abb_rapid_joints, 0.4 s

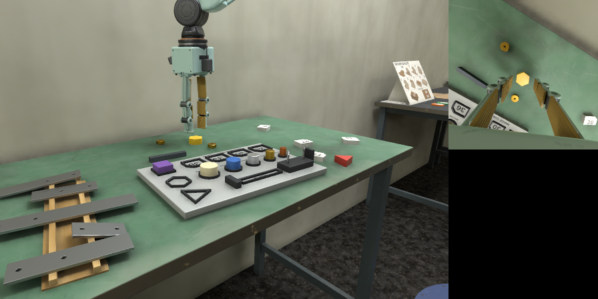R joints 52 57 64 0 60 15, 643 -782 918, 0 0 -100, -92 -38 0, 64. Torso joints 107. Base. Camera 1178 78 1153, -58 -76 -31, -80 61 0
MoveAbsJ [51.9,56.5,64.0,0.0,59.6,15.5], vmax, fine, tool0;
g_MoveTo 63.7;
Set_torso [107.3];
Set_base [0.0,0.0,0.0];

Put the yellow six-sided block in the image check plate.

MoveAbsJ [51.8,57.4,64.4,0.0,58.4,15.6], vmax, fine, tool0;
g_MoveTo 57.1;
